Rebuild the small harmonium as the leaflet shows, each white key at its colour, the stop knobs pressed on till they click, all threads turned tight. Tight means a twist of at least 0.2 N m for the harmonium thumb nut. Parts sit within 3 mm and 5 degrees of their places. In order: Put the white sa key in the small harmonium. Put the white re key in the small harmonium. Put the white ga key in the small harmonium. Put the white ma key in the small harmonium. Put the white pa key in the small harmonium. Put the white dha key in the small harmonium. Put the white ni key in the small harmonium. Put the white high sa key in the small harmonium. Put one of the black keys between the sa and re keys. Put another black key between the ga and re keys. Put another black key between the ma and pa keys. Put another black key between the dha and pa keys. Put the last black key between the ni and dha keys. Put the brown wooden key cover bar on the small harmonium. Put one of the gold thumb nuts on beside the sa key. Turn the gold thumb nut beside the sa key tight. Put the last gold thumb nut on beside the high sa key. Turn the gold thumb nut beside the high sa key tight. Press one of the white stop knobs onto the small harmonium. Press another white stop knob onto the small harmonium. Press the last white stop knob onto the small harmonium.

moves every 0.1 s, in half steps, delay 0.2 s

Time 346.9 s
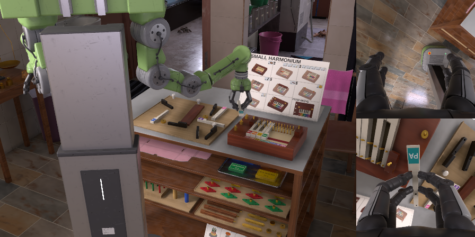C526 R568696669500600501401500510007t518488645i518511645m482511645r482488645e503647629 L333671686500600500600500501126t518574647i518426647m482426647r482574647e365635621

R589500405499536498500
R585506408499536498500
R576514419499532498500
R560520434499526498500
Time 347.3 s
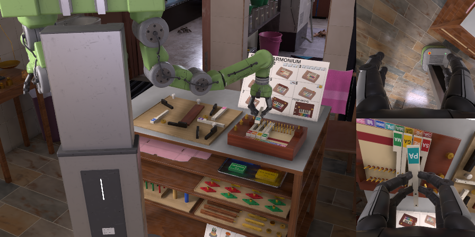C526 R587696649499600500407499537007t518488645i518511645m482511645r482488645e514643624 L333672686500600500600500501126t518574647i518426647m482426647r482574647e365635621

R538524456501516497500
R520522475501508497500
R506518491
R499510498
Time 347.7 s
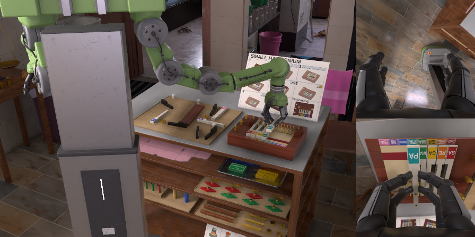C526 R598700637499600500414499552007t518488645i518511645m482511645r482488645e523641620 L334671686500600500600500501126t518574647i518426647m482426647r482574647e365635621

R497504499
hold
hold
R499498498
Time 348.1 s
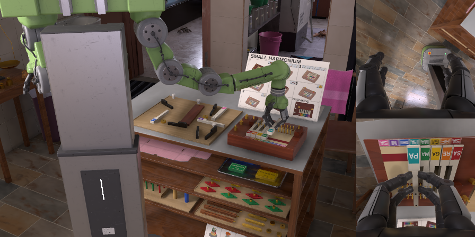C526 R599703636499600500415499552007t518488645i518511645m482511645r482488645e524641620 L333672686500600500600500501126t518574647i518426647m482426647r482574647e365635621

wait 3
R496498498
hold
hold
Ri500483492m500488495r500513495
hold
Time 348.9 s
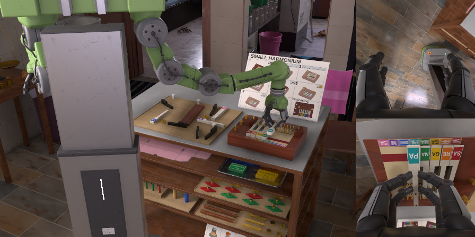C526 R599703636500600500415500552007t518488645i518511645m482511645r482488645e523642620 L333671686500600500600500501126t518574647i518426647m482426647r482574647e365635621

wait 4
R497500499
R497506499500502500500
R497510499
R499512498
R499512498
R499512498
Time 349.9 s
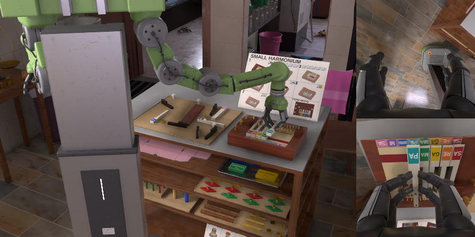C526 R598704636499600500415499553007t518488645i518511645m482511645r482488645e523642620 L333671686500600500600500501126t518574647i518426647m482426647r482574647e365635621

R499508498
hold
R496500498
hold
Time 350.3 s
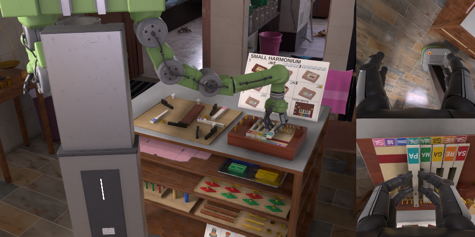C526 R599707637499600500415499553007t518488645i518511645m482511645r482488645e524643620 L333671686500600500600500501126t518574647i518426647m482426647r482574647e365635621

hold
hold
Rt500506497i500491496m500494498r500507497
Rt500501500i500499500m500499500r500501500
R499496498t500499500i500501500m500501500r500499500
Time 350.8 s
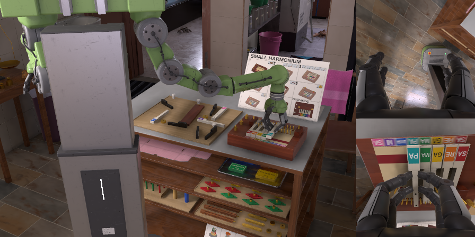C526 R598707637500600500415500553007t518488645i518511645m482511645r482488645e523643620 L333671686500600500600500501126t518574647i518426647m482426647r482574647e365635621

Rt500498500i500501500m500501500r500498500
Rt500498500i500502500m500502500r500498500
Rt500498500i500502500m500503500r500497500
Rt500497500i500503500
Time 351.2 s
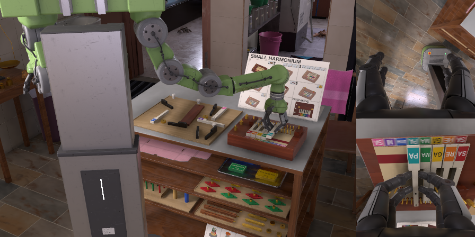C526 R598707637500600500415500553011t518486645i518513645m482513646r482486646e523643620 L333671686500600500600500501126t518574647i518426647m482426647r482574647e365635621

Ri500504500m500504500r500497500
Rt500497501i500505501m500504501r500497501
Rr500497501
R499494498t500498501i500503501m500503501
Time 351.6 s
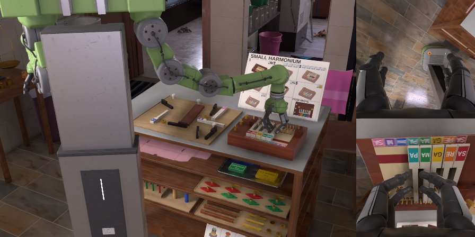C526 R598707637500600500415500553018t518483646i518516645m482517646r482483646e523643620 L333671686500600500600500501126t518574647i518426647m482426647r482574647e365635621

R499488498m500502500
R498482497t500499500r500499500
R498480497
R499484498
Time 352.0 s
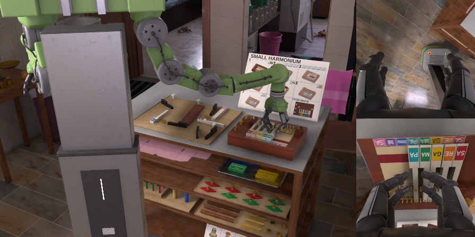C526 R599706637499600500415499553023t518481647i518520646m482520647r482481647e523643620 L333671686500600500600500501126t518574647i518426647m482426647r482574647e365635621

hold
R499496498
hold
hold
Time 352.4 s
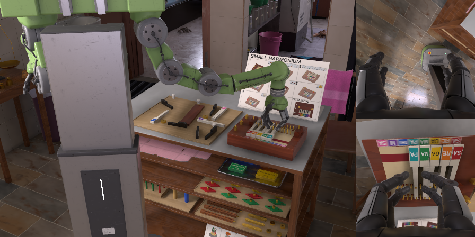C526 R599703637500600500415500553024t518480646i518520647m482520646r482480647e523642620 L333671686500600500600500501126t518574647i518426647m482426647r482574647e365635621

R497494499t500494500i500506500m500506500r500494500
R496490501t500490500i500510500m500510500r500490500
R488488503
R473490510i500506500
R447490528
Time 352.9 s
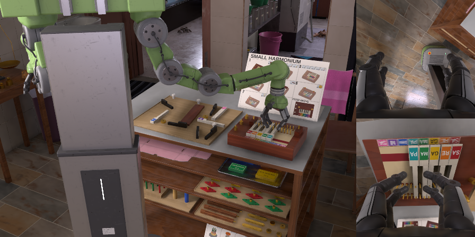C526 R598702637500600500415500553037t518473647i518526647m482526647r482474647e523642620 L333671686500600500600500501126t518574647i518426647m482426647r482574647e365635621

R419488544
R399488555
R391492560
R388496562
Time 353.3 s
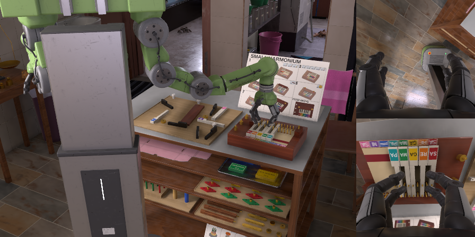C526 R588700643500600500415500553044t518470646i518530647m482530646r482470647e514646621 L334671686500600500600500501126t518574647i518426647m482426647r482574647e365635621

R388498562
R389500561
R388504562
R388508562
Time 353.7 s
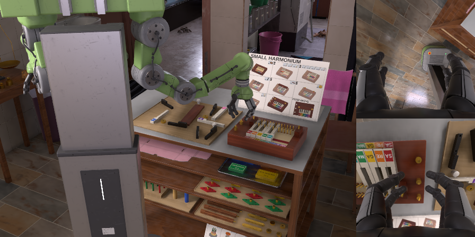C526 R562699658501600500415501553044t518470646i518530647m482530646r482470647e497651622 L333672686500600500600500501126t518574647i518426647m482426647r482574647e365635621

R388512562
R388514562
R388518562
R388520562
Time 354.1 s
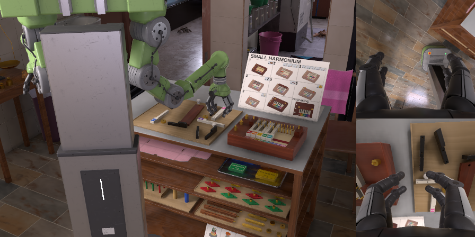C526 R542701670501600500415501553044t518470646i518530647m482530646r482470647e485655620 L333672686500600500600500501126t518574647i518426647m482426647r482574647e365635621

R388522562
R388522562
R389522564
R388522562
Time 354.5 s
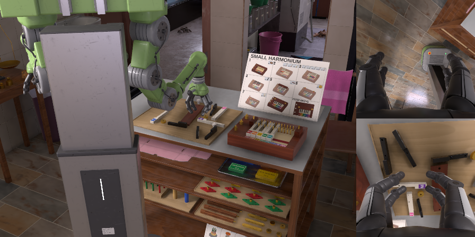C526 R515705685501600499415501553044t518470646i518530647m482530646r482470647e478658620 L333672686500600500600500501126t518574647i518426647m482426647r482574647e365635621

R388520562
R388518562
R389518564
R397516558
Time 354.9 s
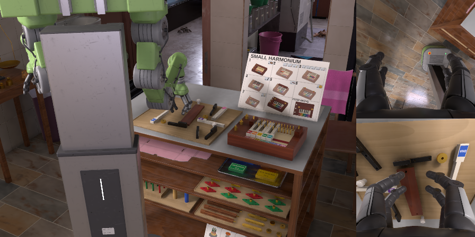C526 R492710699501600499415501553044t518470646i518530647m482530646r482470647e475660624 L333672686500600500600500501126t518574647i518426647m482426647r482574647e365635621

R411512550
R438506534
R466504518
R487502506
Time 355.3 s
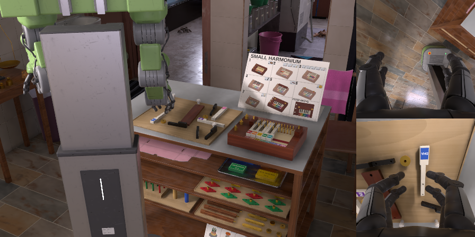C526 R472713711500600499415501553044t518470646i518530647m482530646r482470647e472660634 L333672686500600500600500501126t518574647i518426647m482426647r482574647e365635621

hold
R499498498
hold
hold
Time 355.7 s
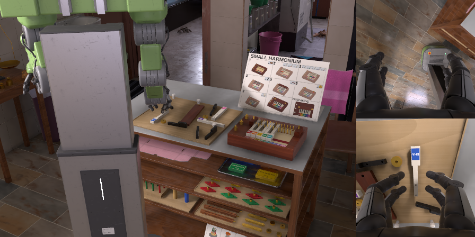C526 R469714713500600500415500553044t518470646i518530647m482530646r482470647e470659636 L333672686500600500600500501126t518574647i518426647m482426647r482574647e365635621

hold
R502500499
R504500499
hold
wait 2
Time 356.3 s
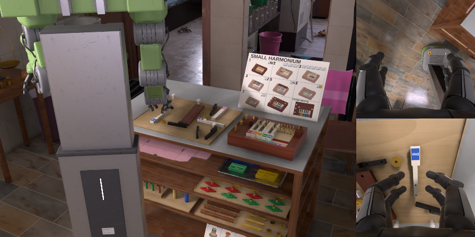C526 R469714713500600500415500553044t518470646i518530647m482530646r482470647e471659636 L333672686500600500600500501126t518574647i518426647m482426647r482574647e365635621

R502512499t500505500i500494500m500495500r500506500e499516503
R502528499t500511500i500489500m500489500r500511500e499516503
R502538499t500512500i500488500m500488500r500512500
R503538501t500512500i500488500m500488500r500512500
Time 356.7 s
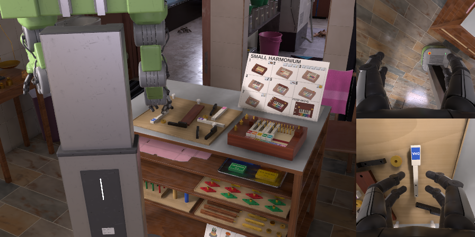C526 R469716713500600500415500553039t518473646i518528647m482528646r482473647e471660636 L333672686500600500600500501126t518574647i518426647m482426647r482574647e365635621

R502530499t500503499i500495499m500496499r500505499
R501516497t500511496i500483494m500483494r500517494
R501506497t500503500i500496500m500496500r500504500
Rt500506498i500491497m500491497r500509497
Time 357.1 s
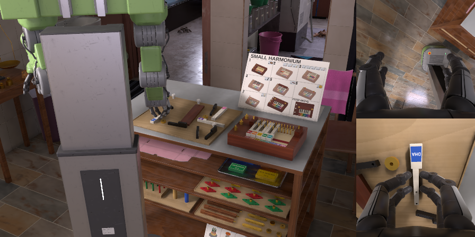C526 R469723713500600500415500553015t518485646i518516647m482516646r482484647e471662636 L333672686500600500600500501126t518574647i518426647m482426647r482574647e365635621

Rt500514494i500480491m500480491r500521490
Rt500520490i500472484m500472484r500529483
Rt500517492i500476487m500476487r500525487
Rt500515493i500478489m500478489r500522489
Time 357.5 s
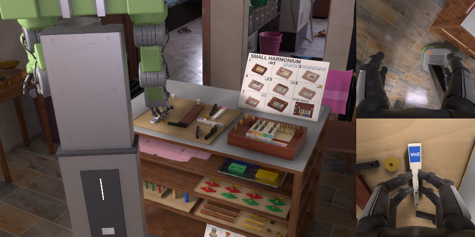C526 R469723713500600500415500553007t518488645i518511645m482512645r482489645e471662636 L333672686500600500600500501126t518574647i518426647m482426647r482574647e365635621

Rt500513494i500480490m500480490r500520490
Ri500481490m500481491r500519490
Rt500512494i500482491m500482491r500519491
Rr500518491
R501498497t500511495i500483492m500483492r500517492
R501484497i500484492m500484492
R501466497r500516492
R510460493m500484493
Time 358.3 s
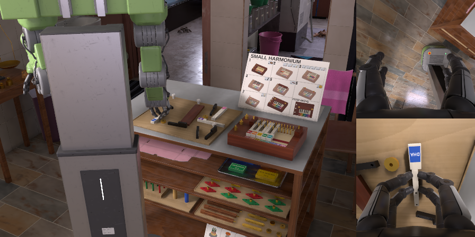C526 R469723713500600500415500553007t518488645i518511645m482512645r482489645e471662636 L333672686500600500600500501126t518574647i518426647m482426647r482574647e365635621

R524462486t500510496i500484493r500516493
R551464469499500498500
R578464455
R597466443
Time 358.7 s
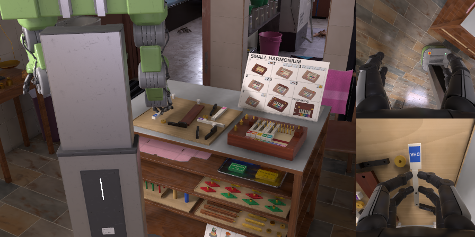C526 R473715711500600501415499553007t518488645i518511645m482512645r482489645e471662634 L333672686500600500600500501126t518574647i518426647m482426647r482574647e365635621

R605468438
R608470435
R608472435
R609472437t500510495i500485493m500485493r500515493
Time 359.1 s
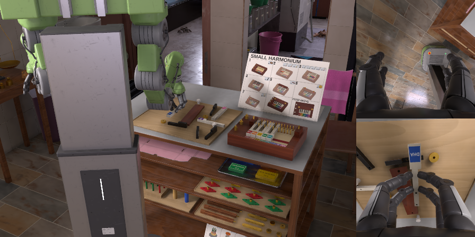C526 R493708699500600501415499553007t518488645i518511645m482512645r482489645e475661626 L333672686500600500600500501126t518574647i518426647m482426647r482574647e365635621

R609474437
R608476435
R608476435
R608476435
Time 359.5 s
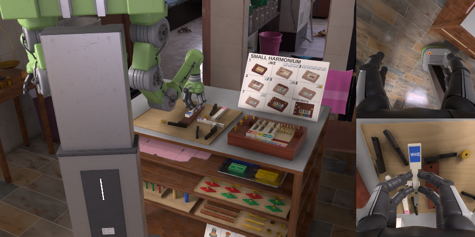C526 R516702685499600501415499553007t518488645i518511645m482512645r482489645e478659621 L333672686500600500600500501126t518574647i518426647m482426647r482574647e365635621

R608478435
R610480434
R611482436
R608486435
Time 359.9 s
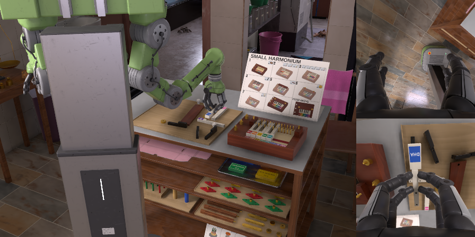C526 R539698672499600501415499553007t518488645i518511645m482512645r482489645e484656621 L333672686500600500600500501126t518574647i518426647m482426647r482574647e365635621

R608488435
R610492434499498498500
R610496434
R608502435
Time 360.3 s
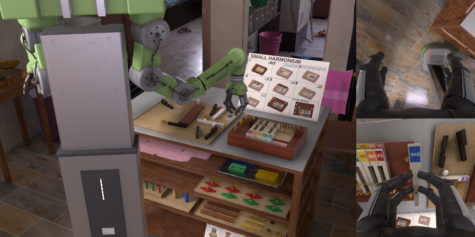C526 R562695658499600500415499553007t518488645i518511645m482512645r482489645e495652622 L333672686500600500600500501126t518574647i518426647m482426647r482574647e365635621

R607506437
R607514437
R604520436
R591524445
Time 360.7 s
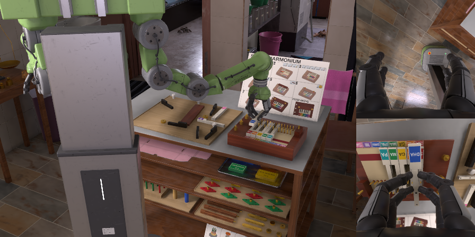C526 R582696647499600500415499552007t518488645i518511645m482512645r482489645e511648622 L333671686500600500600500501126t518574647i518426647m482426647r482574647e365635621

R571524455
R545518470
R525510483
hold
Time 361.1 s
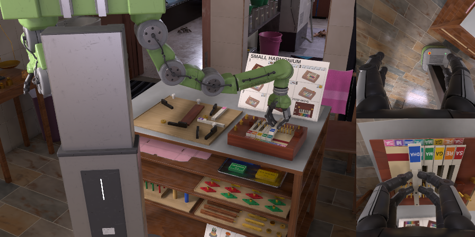C526 R602702634499600500415499552007t518488645i518511645m482512645r482489645e526642620 L334671686500600500600500501126t518574647i518426647m482426647r482574647e365635621

hold
R499498498
hold
hold
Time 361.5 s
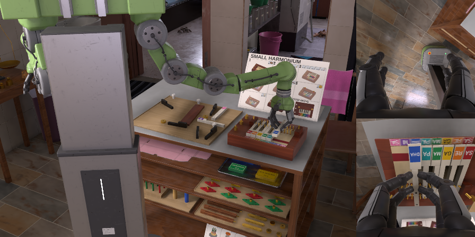C526 R604703633500600500415500552007t518488645i518511645m482512645r482489645e529641619 L333671686500600500600500501126t518574647i518426647m482426647r482574647e365635621

hold
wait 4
R496498498
hold
hold
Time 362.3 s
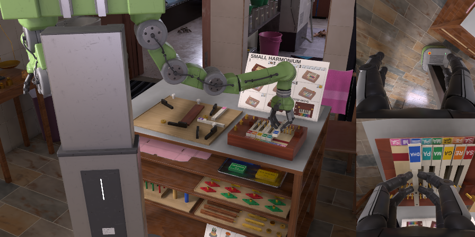C526 R604703633500600500415500552007t518488645i518511645m482512645r482489645e529641619 L333671686500600500600500501126t518574647i518426647m482426647r482574647e365635621

hold
R499500498500504500500
R500504500500506500500
R498508501
R497512499
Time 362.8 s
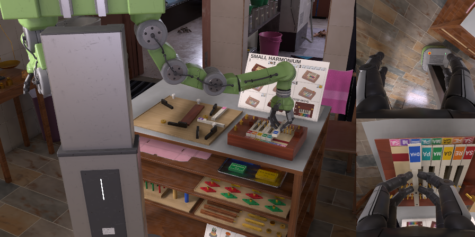C526 R604703633500600500415500553007t518488645i518511645m482512645r482489645e528641619 L333671686500600500600500501126t518574647i518426647m482426647r482574647e365635621

R499514498
R499512498
R498508497
R498504497
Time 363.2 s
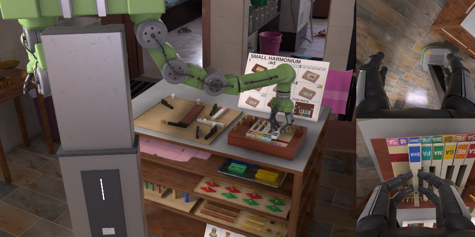C526 R604706633500600500416500554007t518488645i518511645m482512645r482489645e529642619 L333671686500600500600500501126t518574647i518426647m482426647r482574647e365635621

hold
hold
hold
Rt500505498i500492497m500493497r500508497
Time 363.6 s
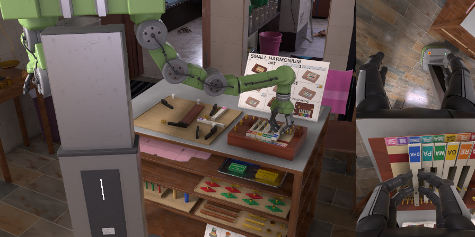C526 R604707633500600500416500554007t518488645i518511645m482512645r482489645e529642619 L333671686500600500600500501126t518574647i518426647m482426647r482574647e365635621

Rt501500500i500499500m500499500r500501500
Rt500499500i500501500m500501500r500499500
Rt500499500i500502500m500501500r500498500
Rt500498500i500502500m500502500r500498500
Rt500497500i500502500m500502500r500498500
Ri500502500m500503500r500497500
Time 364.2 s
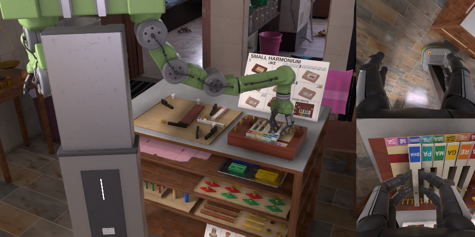C526 R604707633500600500416500554011t519486646i518513646m482514645r482487646e529642619 L333671686500600500600500501126t518574647i518426647m482426647r482574647e365635621

Rt500498500i500504500m500503500r500496500
Rt500498501i500505501m500503501r500496501
Rt500497501m500503501r500496501
R497494499
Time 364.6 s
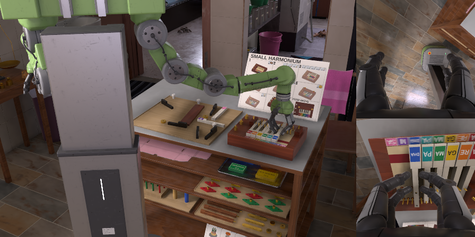C526 R604707633500600500416500554017t519483646i518516646m482517645r482483646e529642619 L333671686500600500600500501126t518574647i518426647m482426647r482574647e365635621

R497486499i500502500
R499482498m500501500
R499480498i500501500
R499484498m500501500
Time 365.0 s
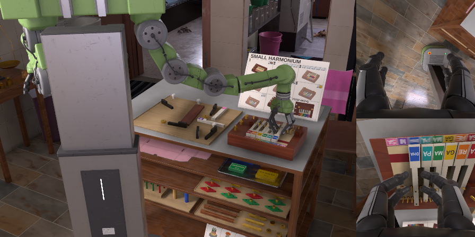C526 R604706633500600500416500554023t519480647i518519646m482519646r482480646e528642619 L333671686500600500600500501126t518574647i518426647m482426647r482574647e365635621

R499490498
hold
hold
hold
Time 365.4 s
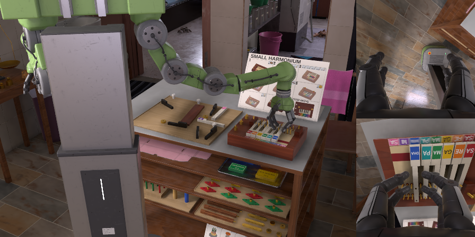C526 R604703633500600500416500554024t519480647i518520646m482520646r482480646e529641619 L333671686500600500600500501126t518574647i518426647m482426647r482574647e365635621

R498496497t500505500i500495500m500496500r500505500
R500494500
R505492511t500505500m500496500r500505500
R512490526t500505500i500495500m500496500r500505500
R526492547500498500500t500505500i500495500m500496500r500505500
R536492562500496500500t500505500m500496500r500505500
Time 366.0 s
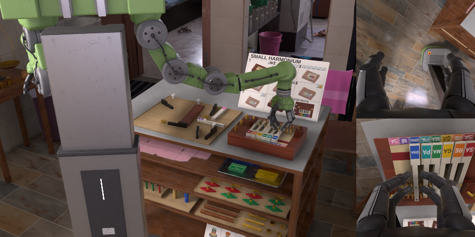C526 R605703634500600500416500554015t519485647i518516646m482517646r482485647e529640620 L333671686500600500600500501126t518574647i518426647m482426647r482574647e365635621

R531492554t500505500i500495500m500496500r500505500
R520494534501498497500t500505500i500495500m500496500r500505500
R507496514t500505500i500495500m500496500r500505500
Ri500495500m500496500r500505500
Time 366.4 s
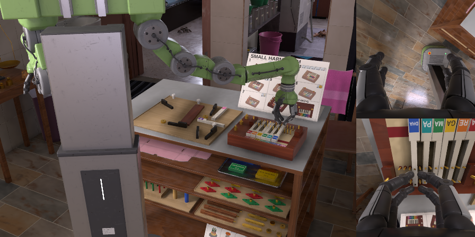C526 R612701645499600499415500553004t519491647i518511647m482512646r482490647e538632626 L334671686500600500600500501126t518574647i518426647m482426647r482574647e365635621

Rm500496500
R499498498m500495500
Rt500504499i500495498m500497499r500504498
Rt500506498i500493497m500495498r500507497
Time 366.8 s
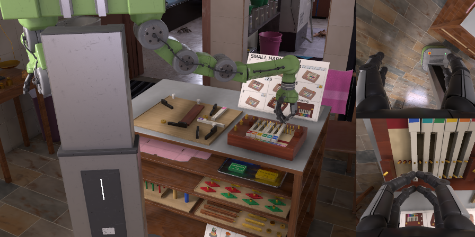C526 R613701648500600500415500552000t519494647i518508647m482509647r482494647e539630627 L333671686500600500600500501126t518574647i518426647m482426647r482574647e365635621

Rt500505498r500506497
R498504497m500496498
R498512497r500505498
R496518498
